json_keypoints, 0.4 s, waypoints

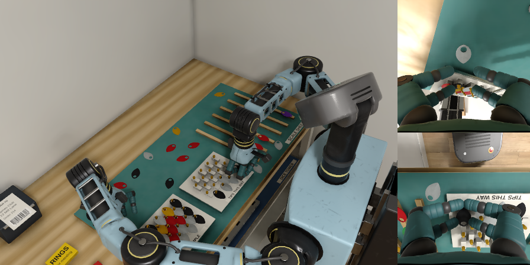R 325 -151 33, -3 0 -100, 10 99 0, 0, tips 19 -7 108, 19 7 108, -19 16 109, -19 -17 109. L 524 177 40, -38 -18 -91, 43 -90 0, 28, tips 19 22 109, 19 -22 109, -19 -22 109, -19 22 109. Base. Camera 6 647 1023, 37 -62 -69, -87 -50 -2
{"right": {"points": [328.9, -150.4, 153.1, 324.1, -160.5, 33.2, 326.1, -140.6, 33.2], "thumb": [18.6, -6.6, 108.2], "index": [18.6, 7.2, 108.2], "middle": [-18.6, 15.9, 109.1], "ring": [-18.6, -16.5, 109.1]}, "left": {"points": [569.5, 199.2, 148.7, 533.9, 156.0, 39.9, 513.4, 198.9, 40.0], "thumb": [18.5, 21.9, 109.3], "index": [18.6, -21.9, 109.2], "middle": [-18.6, -22.0, 109.1], "ring": [-18.6, 21.7, 108.9]}, "base": [0.0, 0.0, 0.000]}

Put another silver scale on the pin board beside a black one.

{"right": {"points": [328.6, -151.8, 151.3, 323.8, -162.0, 31.4, 325.9, -141.8, 31.4], "thumb": [18.6, -6.0, 108.1], "index": [18.6, 6.8, 107.9], "middle": [-18.6, 13.6, 108.2], "ring": [-18.6, -14.1, 108.2]}, "left": {"points": [564.3, 195.5, 141.3, 532.2, 155.2, 30.4, 512.5, 197.4, 30.5], "thumb": [18.5, 21.7, 109.0], "index": [18.6, -21.7, 108.9], "middle": [-18.6, -21.7, 109.0], "ring": [-18.6, 21.8, 108.8]}, "base": [-0.2, 0.3, 0.000]}
